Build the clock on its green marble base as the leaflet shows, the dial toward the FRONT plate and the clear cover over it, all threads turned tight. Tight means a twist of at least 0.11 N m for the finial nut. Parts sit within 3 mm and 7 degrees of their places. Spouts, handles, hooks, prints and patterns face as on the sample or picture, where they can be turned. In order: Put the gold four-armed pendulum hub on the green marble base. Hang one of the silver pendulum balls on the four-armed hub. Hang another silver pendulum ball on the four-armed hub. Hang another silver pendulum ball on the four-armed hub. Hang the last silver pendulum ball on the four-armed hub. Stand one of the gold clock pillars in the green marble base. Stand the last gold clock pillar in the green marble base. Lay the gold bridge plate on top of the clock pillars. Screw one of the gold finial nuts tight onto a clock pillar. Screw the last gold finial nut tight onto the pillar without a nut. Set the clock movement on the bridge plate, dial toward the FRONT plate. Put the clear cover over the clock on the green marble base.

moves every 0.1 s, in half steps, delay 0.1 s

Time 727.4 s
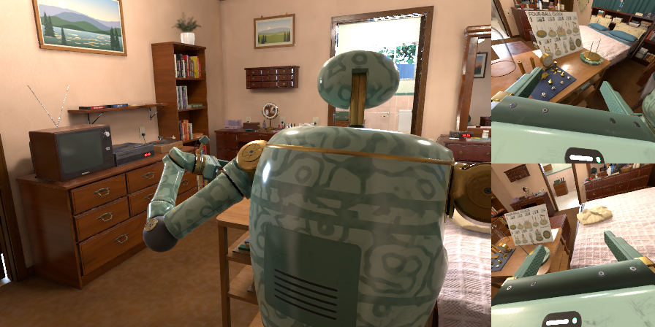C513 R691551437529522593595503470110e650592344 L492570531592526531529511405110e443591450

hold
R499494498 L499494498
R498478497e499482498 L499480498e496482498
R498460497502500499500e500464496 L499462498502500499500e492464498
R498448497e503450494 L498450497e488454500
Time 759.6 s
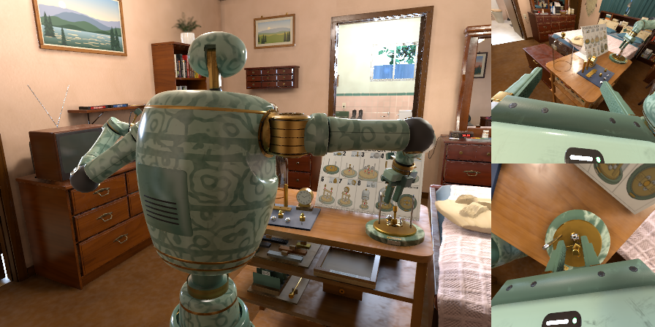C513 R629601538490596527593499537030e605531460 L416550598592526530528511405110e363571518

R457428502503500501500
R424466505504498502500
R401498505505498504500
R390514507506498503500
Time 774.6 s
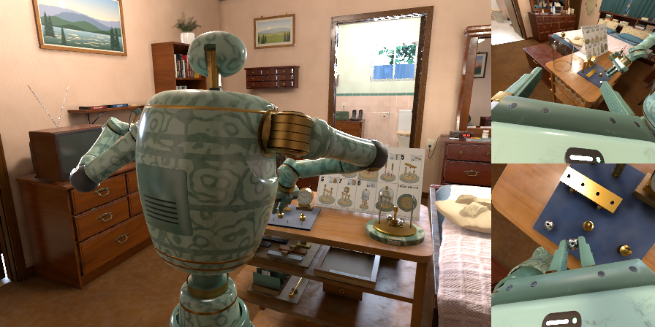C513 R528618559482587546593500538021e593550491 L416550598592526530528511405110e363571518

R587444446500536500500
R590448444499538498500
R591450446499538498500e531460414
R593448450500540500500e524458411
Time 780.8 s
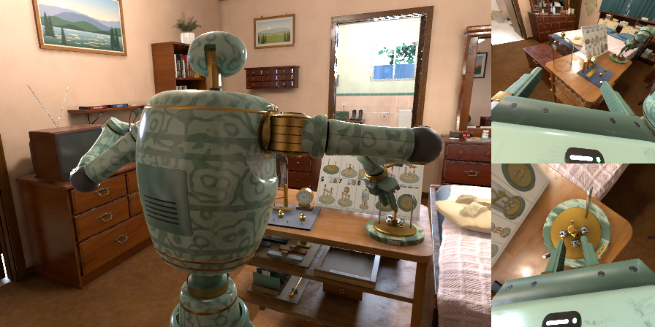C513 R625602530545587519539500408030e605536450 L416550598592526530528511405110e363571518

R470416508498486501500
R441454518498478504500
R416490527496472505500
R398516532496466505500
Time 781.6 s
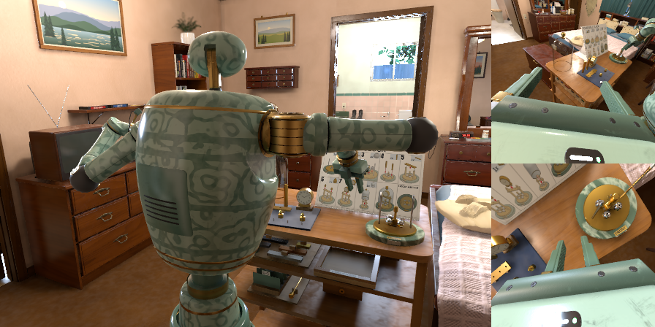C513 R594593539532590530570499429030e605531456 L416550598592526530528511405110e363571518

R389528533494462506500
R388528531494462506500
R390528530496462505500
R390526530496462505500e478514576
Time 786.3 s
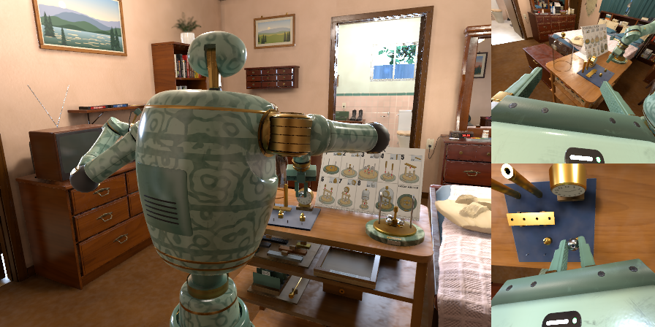C513 R555605566506596527598500479021e594538494 L416550598592526530528511405110e363571518

R608466483499530498500
R605466477499530498500
R605464473499530498500
R604466468500530500500
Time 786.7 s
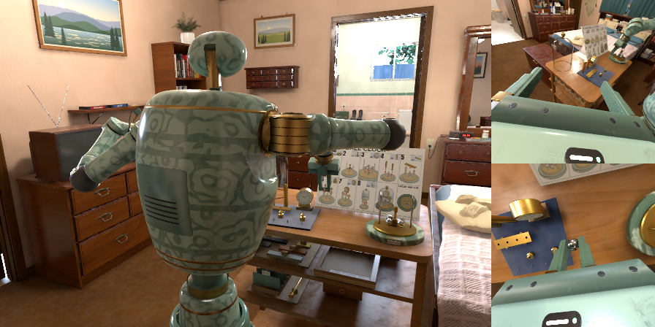C513 R577598562512596525591500458021e600533483 L416550598592526530528511405110e363571518

R603466462500530500500
R601466459502530499500
R599466455499530498500
R600468453499530498500
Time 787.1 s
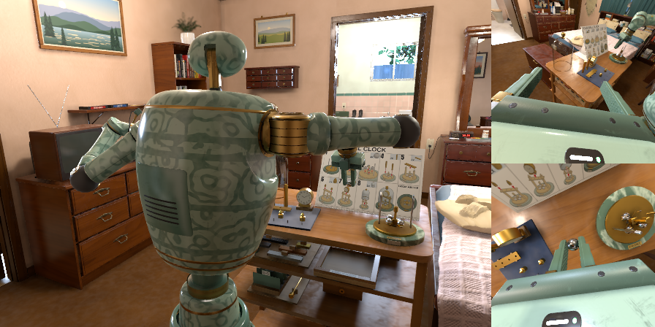C513 R599591555517596523580500440021e604530471 L416550598592526530528511405110e363571518

R600476450500530500500
R599488448500530500500
R598510449499530498500e503498466
R591538453499530498500
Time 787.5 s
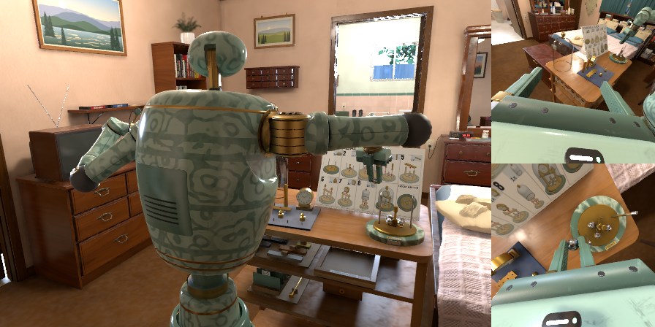C513 R619587544521596518565501424021e605528462 L416550598592526530528511405110e363571518

R573564462499530498500
R556588469500530500500
R535596481502526499500
R519592489501520497500
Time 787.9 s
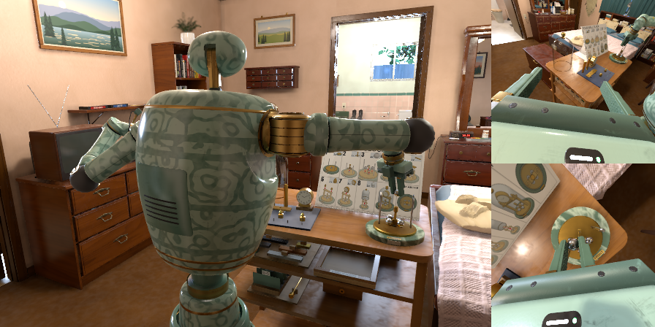C513 R636601535524596512545500411021e605535460 L416550598592526530528511405110e363571518

R507574496501514497500
R500550500
R500526500500502500500
R497510499
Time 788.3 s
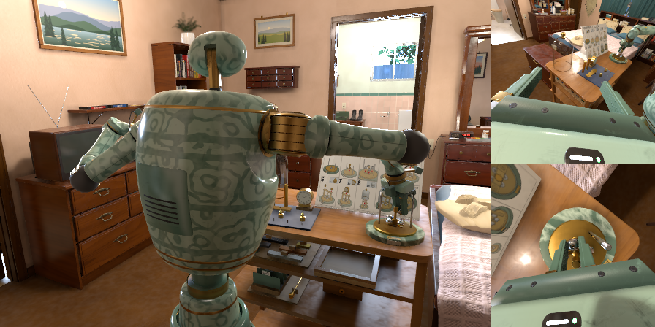C513 R638615534526596510537500407021e604540462 L416550598592526530528511405110e363571518

R497502499
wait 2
R500500500
R500502500
R500504500
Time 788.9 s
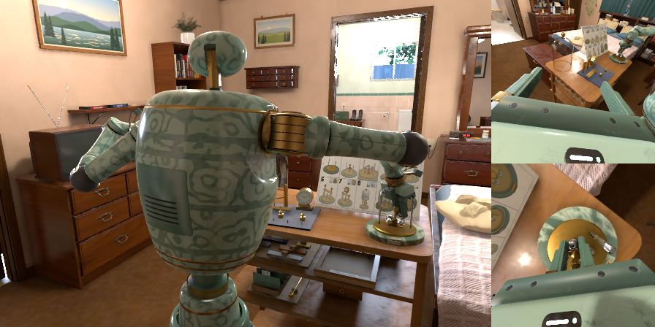C513 R638616534526596510537500407021e604540462 L416550598592526530528511405110e363571518

R500508500
R500510500
R499510498
R499510498
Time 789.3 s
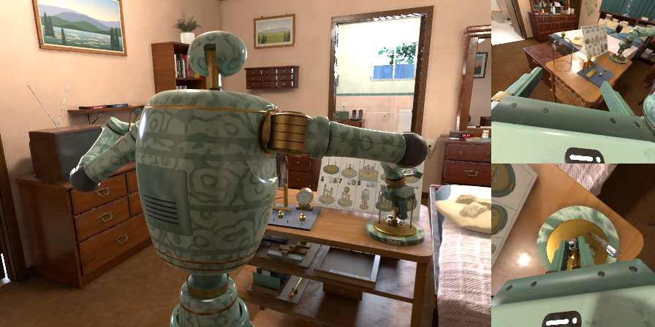C513 R638618534526596510537500407021e604541463 L416550598592526530528511405110e363571518

R500510500
R500512500
R500508500
R499504498
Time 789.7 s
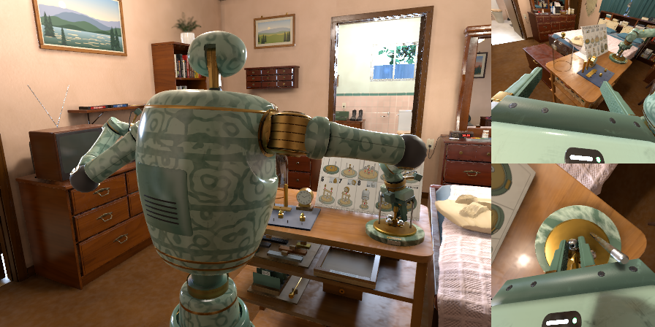C513 R638620534526596510537500407021e604543463 L416550598592526530528511405110e363571518

hold
hold
R500500500500502500510
hold
R500500500500500500500
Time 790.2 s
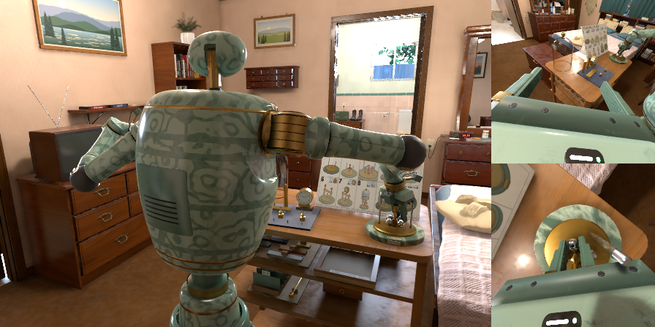C513 R638620534526596510537500407030e604543463 L416550598592526530528511405110e363571518

hold
R499492498
R500480500
R498458501500498500500
R494432506500496500500
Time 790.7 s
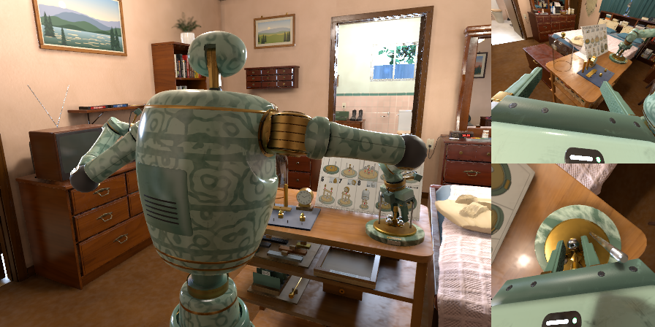C513 R638619534526596510537500407031e604542463 L416550598592526530528511405110e363571518

R482416520502490499500
R461412540502482496500
R442426560502478496500
R429450572502478496500e496474544
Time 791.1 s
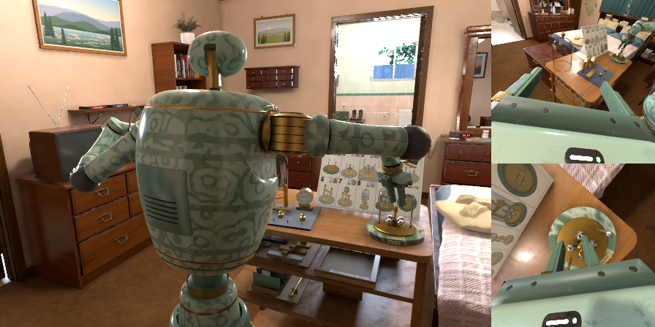C513 R634603538527595513543500410031e605535462 L416550598592526530528511405110e363571518

R422472581502476496500
R421486579502476496500
R419494578502476496500
R416498578502478496500
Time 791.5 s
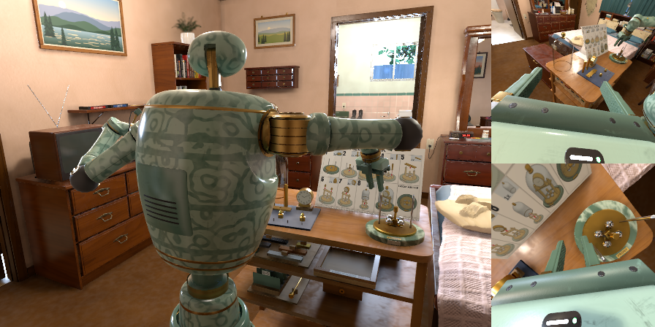C513 R617596556527594520560500420031e603532475 L416550598592526530528511405110e363571518

R410500576502476496500
R406502572505476497500
R400502566505476497500
R396500559505476497500
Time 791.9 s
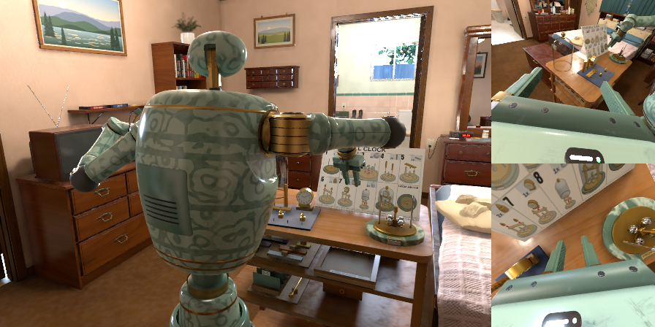C513 R601596570526593525571500429031e599533486 L416550598592526530528511405110e363571518

R394500553503476498500
R391502548505476497500
R388502543505476497500
R388500538505476497500
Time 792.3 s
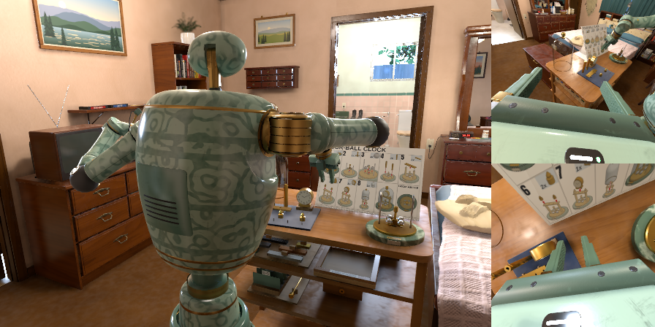C513 R579596582523592532582500442031e592534498 L416550598592526530528511405110e363571518

R386500535503476498500
R385502533504476500500
R391506532504478500500
R405510533504482500500
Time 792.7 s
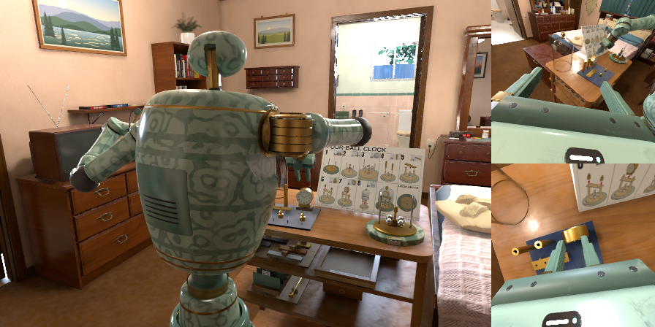C513 R555597590519590538590500457031e583535509 L416550598592526530528511405110e363571518

R429516530503486498500
R459522522
R482518513
R496508505501498502500
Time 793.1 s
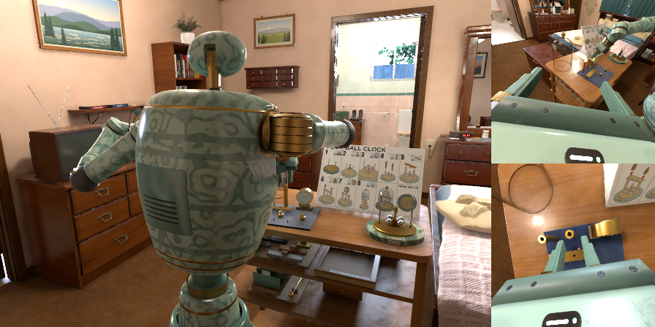C513 R540600596516589542594499466031e574538516 L416551598592526530528511405110e363571518

hold
hold
hold
R502506503
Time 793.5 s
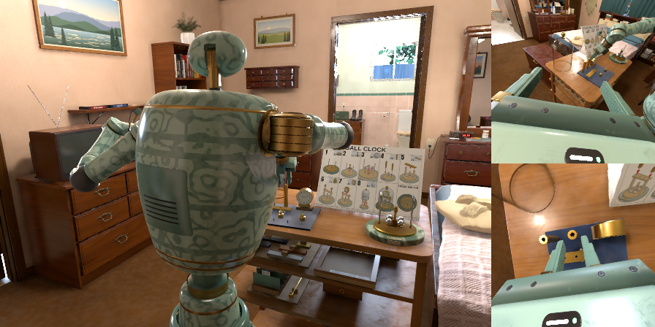C513 R539601597515589542595500467031e574539516 L416550598592526530528511405110e363571518

R503514505
R504526511
R506536518
R507542519
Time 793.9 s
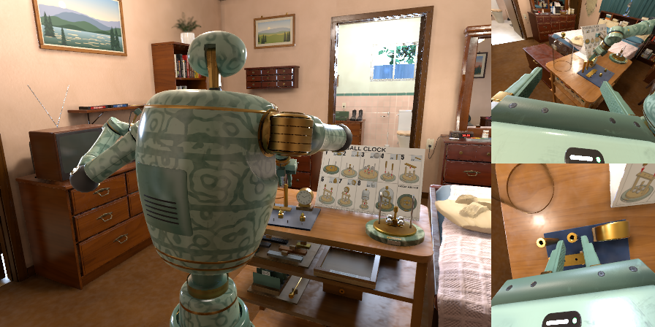C513 R540605599515589542595500467031e573541517 L416550598592526530528511405110e363571518

R508542518
R505530513
R503518510
R500508504
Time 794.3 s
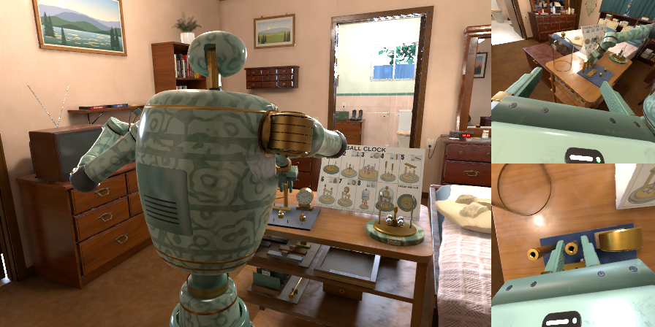C513 R541613602515590542595500467031e569546518 L416550598592526530528511405110e363571518

hold
hold
hold
R502500499500502500469
hold
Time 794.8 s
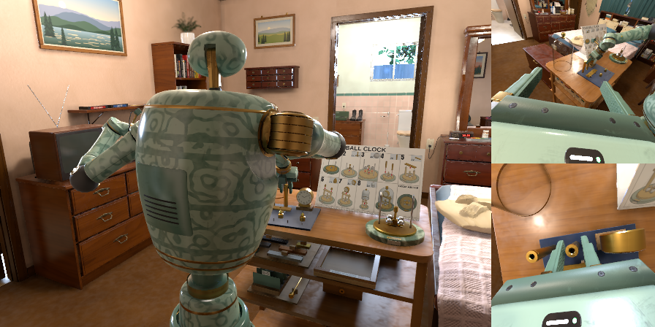C513 R541614603515589542594500467031e568547518 L416550598592526530528511405110e363571518

R499500498500500500500
hold
R500492500
R500480500
R500454500
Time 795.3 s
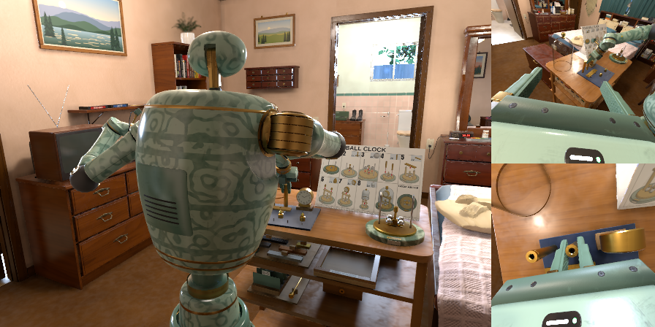C513 R541613603515589542594500467017e568547518 L416550598592526530528511405110e363571518

R501428497
R509406492500504500500
R525396483500508500500
R546404468500510500500
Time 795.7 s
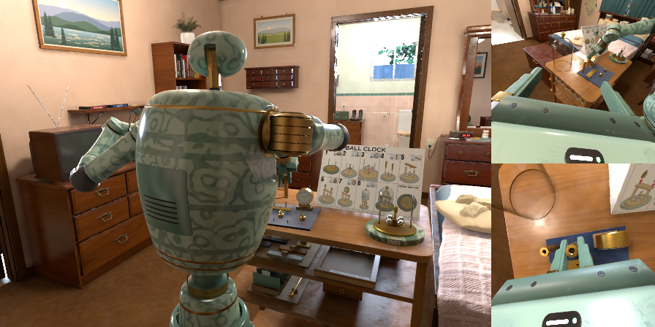C513 R542600602515589542594500466017e571539518 L416550598592526530528511405110e363571518

R571426451500512500500
R588450436500514500500
R597470431498514501500
R598482430498514501500
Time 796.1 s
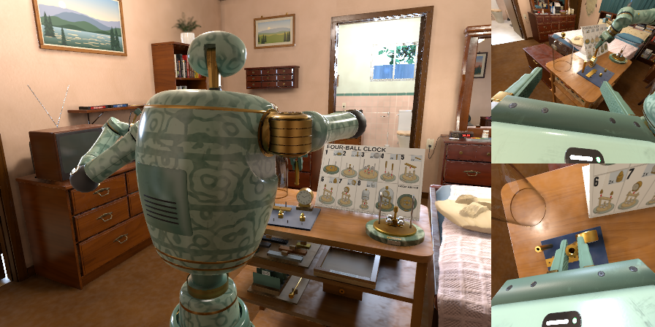C513 R555584593519589542591500459017e583529509 L416550598592526530528511405110e363571518

R600486429499516498500
R600486429499516498500
R602484428498514501500
R600484429498514501500e541488413
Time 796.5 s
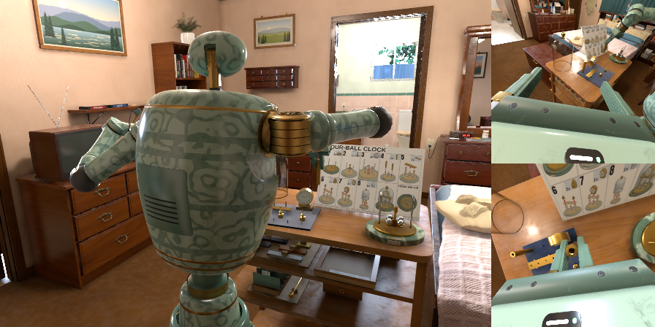C513 R575581579523589539586500449017e595526493 L416550598592526530528511405110e363571518

R599484428500514500500e534486415
R599486428499514498500
R598484430499514498500
R598484430500514500500
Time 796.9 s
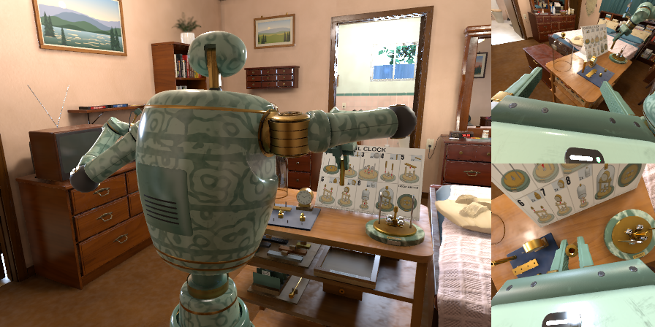C513 R595578564526589537581500441017e603524475 L416550598592526530528511405110e363571518

R598484430500514500500
R597484429500514500500
R595484430499516498500
R598484430499516498500
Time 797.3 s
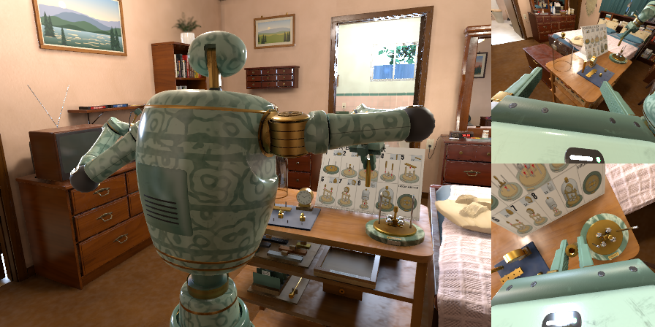C513 R616575549529589534575500434017e605524458 L416550598592526530528511405110e363571518

R597484431500514500500
R593490433500512500500
R584498438500510500500
R565508452499508498500
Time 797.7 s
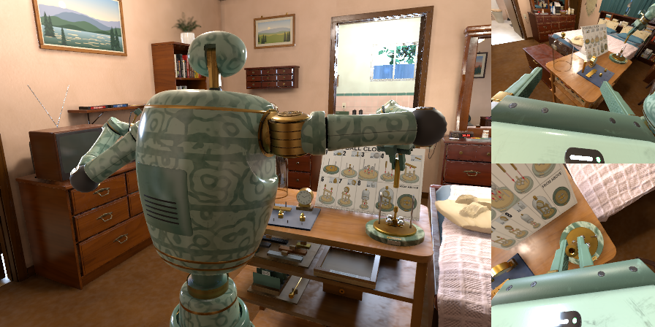C513 R635572535533589531568500426017e605524446 L416550598592526530528511405110e363571518

R538516470
R516516488
hold
hold
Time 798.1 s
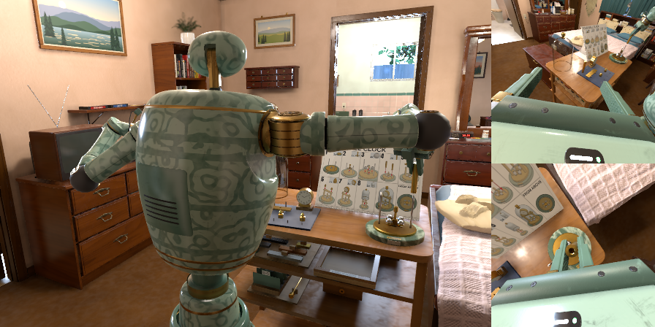C513 R645575528534589529565500424017e604526443 L416550598592526530528511405110e363571518

hold
hold
R499500498
R499502498
R499504498
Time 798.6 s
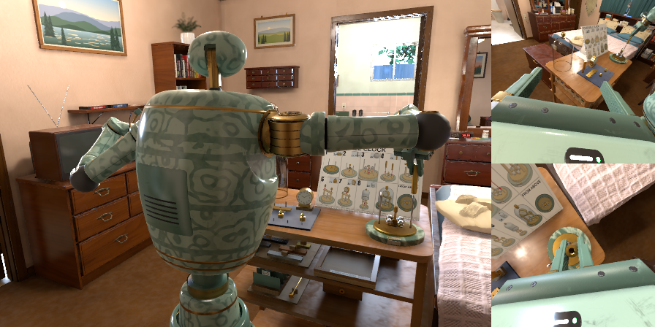C513 R645575528534589529565499424017e604526443 L416550598592526530528511405110e363571518

R500506500
R500508500
R500510500
R497510499
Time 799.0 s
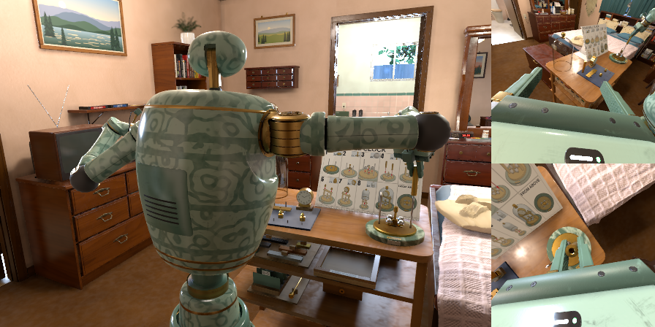C513 R645577528534589529565500424017e604526443 L416550598592526530528511405110e363571518

R497506499
hold
hold
R500510500e500496500
R500524500
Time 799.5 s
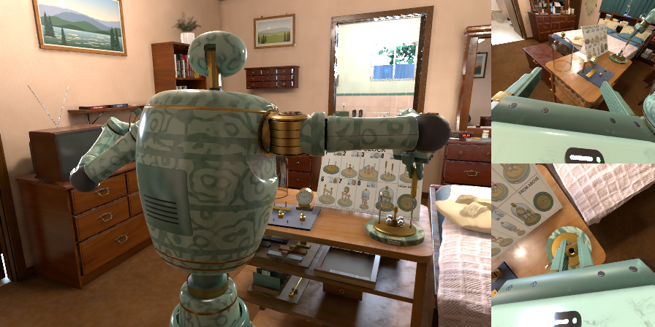C513 R645578528534589529565499424017e605527443 L416550598592526530528511405110e363571518

R500548500
R499568498
R499582498
R499586498
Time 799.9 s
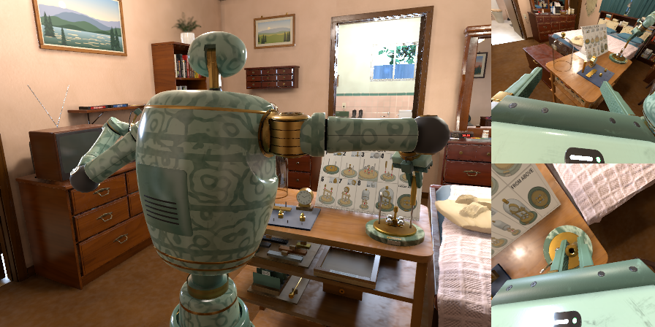C513 R645588528534589529565499424017e605529443 L416550598592526530528511405110e363571518

R500580500
R500566500
R499544498
R499524498
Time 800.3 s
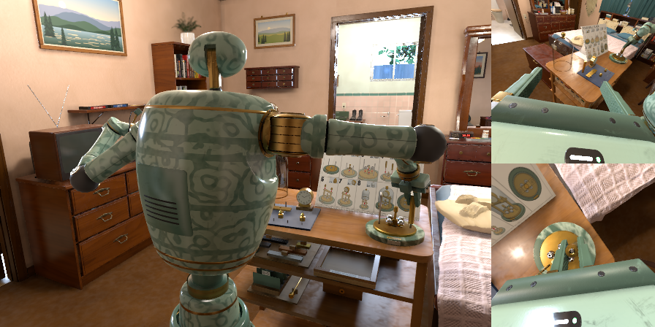C513 R645604528534589529565499424017e605535446 L416550598592526530528511405110e363571518

R499508498
hold
hold
R500500500
R500500500501500502513
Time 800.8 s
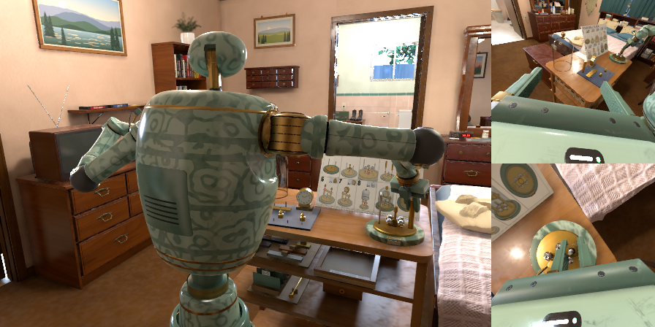C513 R645608528534589529565500424017e605536446 L416550598592526530528511405110e363571518

hold
hold
hold
R499498498
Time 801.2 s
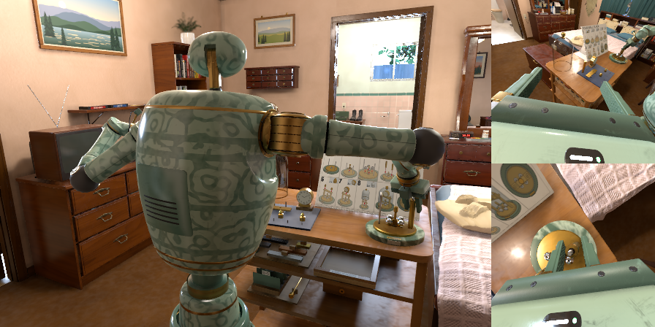C513 R645608528534589529565500424030e605536446 L416550598592526530528511405110e363571518

R499486498
R500470500
R500442500
R497420502
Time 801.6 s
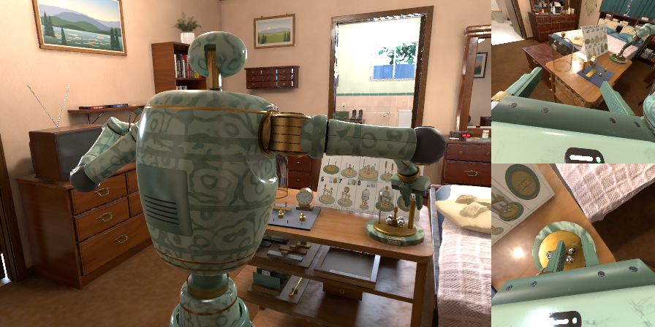C513 R645604528534589529565500424030e605535445 L416550598592526530528511405110e363571518

R483410510e500464493
R462416522500496500500
R435440539499492498500
R410466553498488501500
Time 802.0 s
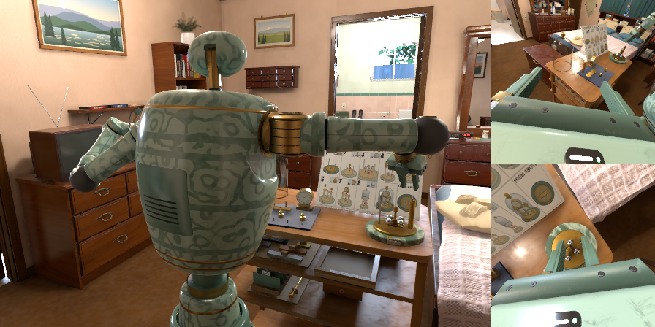C513 R640586531534589530566500425030e605529444 L416550598592526530528511405110e363571518

R399486562498488501500
R398498563500486500500
R395506562500486500500
R394510560500486500500e498496564
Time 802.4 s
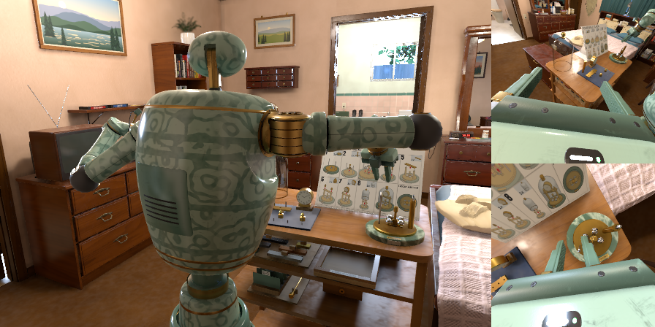C513 R619584543531589533573500432030e605528452 L416550598592526530528511405110e363571518

R395514562501486502500
R397514561501486502500
R396514559500488500500
R397512561500488500500
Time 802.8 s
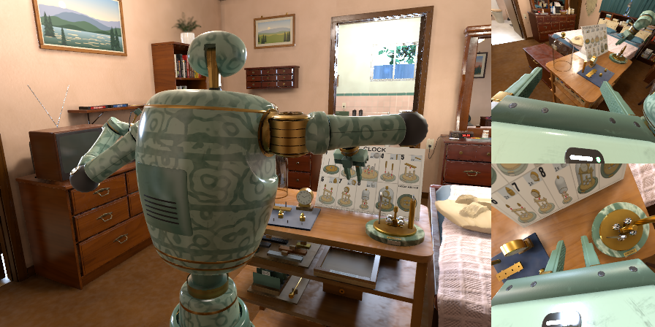C513 R598587556527589535579500439030e605528466 L416550598592526530528511405110e363571518

R397514561500486500500
R398514560501486502500
R397514558501486502500e464504584
R397512561500486500500
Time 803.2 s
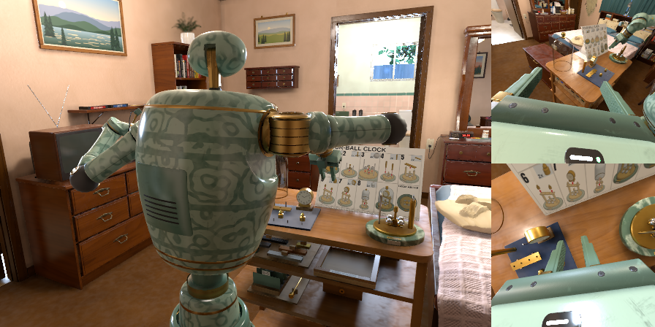C513 R576590569524590538585500447030e600530484 L416550598592526530528511405110e363571518

R397512561500486500500
R396514559500488500500
R396512559503486501500
R396512559503486501500
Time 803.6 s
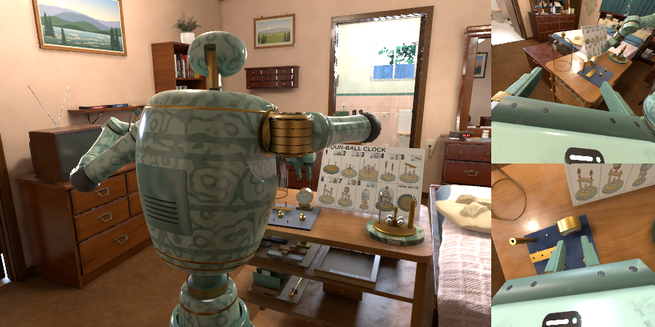C513 R555593582521590539589499455030e589531502 L416550598592526530528511405110e363571518

R397514561500486500500
R398514560500488500500
R409518558501488502500
R426524551503490501500
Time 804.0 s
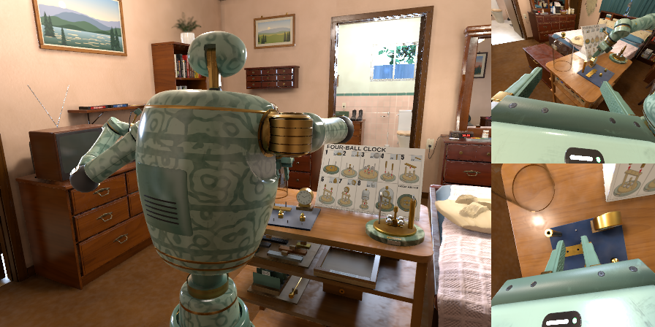C513 R534596595517590541593500463030e574534517 L416551598592526530528511405110e363571518

R453526539
R479522524
R497514511
hold
